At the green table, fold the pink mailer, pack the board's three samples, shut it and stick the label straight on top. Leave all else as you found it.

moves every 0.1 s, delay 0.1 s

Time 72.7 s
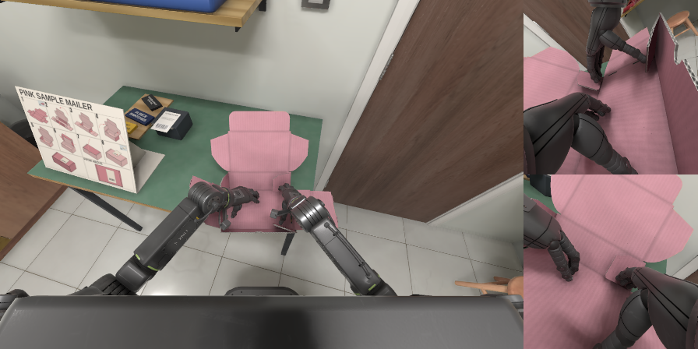C556 R519658322474597502505499600081t514477596i517602596m503602598r489603595l476599577e576623238 L490660322503600502418504443081t513511603i518412605m503408605r489410602l476412586e425620250 E500556

R542497500t501499499
R548494501t499499499e540486495
R549493500t498499499 Lm501512503
R541488503500496499500t498499500i499501500 Lt501492502m501512503
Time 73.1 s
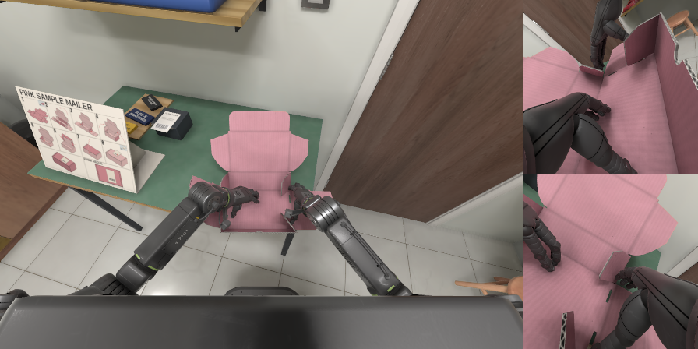C556 R531657322474597502505499600081t515477596i519601596m503602598r489603595l476599577e583621237 L490660322502600502418503443081t513512603i518412605m503409605r489410602l476412586e425620250 E500556

R529481506501490499500t498500500i499500500 Lm501513503
R517475509502484499500i499500500
R511472511503481500500
R509471512503480500500
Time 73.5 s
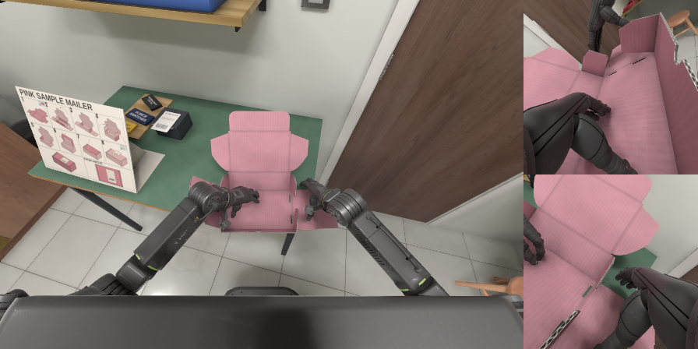C556 R540651324475597501494498600081t513477596i518602596m503602598r489603595l476599577e595615238 L490660322502600502418503443081t513512603i518412605m503409605r489410602l476412586e425620250 E500556

R508470512503479500500 Lt501491503m501514503
R508470512503479500500
R507470511503479500500
R506476509502483500500 Lm501514502
